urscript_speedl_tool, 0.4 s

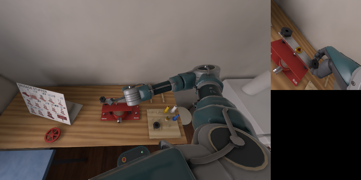R -52 562 316, 3 100 3, -31 -1 95, 30, tips 14 23 124, 24 67 125, 6 69 125, -10 43 56, -22 42 51. Base. Camera 839, 0 83 56, 100 0 0

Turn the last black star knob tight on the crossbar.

speedl(in_tool([0.002, 0.000, -0.001, 0.04, -0.02, 1.01]), a=5)
rq_move(214)
set_thumb([-0.003, -0.030, 0.007])
set_index([0.002, 0.013, 0.005])
set_middle([0.001, 0.016, 0.006])
set_ring([0.000, 0.000, 0.000])
set_little([0.000, 0.000, 0.000])
set_base([0.000, 0.000, 0.000])
